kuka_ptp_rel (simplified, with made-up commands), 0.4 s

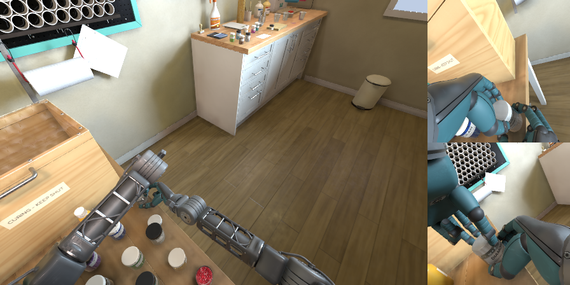R joints 33 3 -47 66 41 -17 60, 637 145 29, 10 92 -37, 99 -11 0, 40, tips 14 18 124, 24 73 125, 7 74 125, -10 42 56. L joints 60 15 -62 72 20 -111 105, 636 151 75, 0 0 -100, -41 -91 0, 39, tips 16 -19 124, 24 -72 125, 6 -74 126, -10 -43 56. Torso joints 428. Base. Camera 238 -22 677, 67 -19 -71, -28 -96 0

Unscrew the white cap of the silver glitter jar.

R: PTP_REL {A1 -5.22, A2 -4.22, A3 6.62, A4 2.59, A5 -14.77, A6 -2.59, A7 6.65}
R: GRIP(25.9)
R: SET_index({index_x 0.5, index_y 1.4, index_z 0.8})
R: SET_ring({ring_x 0.0, ring_y 1.0, ring_z 0.1})
L: PTP_REL {A1 12.92, A2 -7.41, A3 -15.68, A4 -22.17, A5 25.71, A6 -2.76, A7 28.12}
L: GRIP(24.0)
L: SET_thumb({thumb_x -0.2, thumb_y 1.1, thumb_z 0.0})
L: SET_middle({middle_x -0.4, middle_y -0.9, middle_z 0.9})
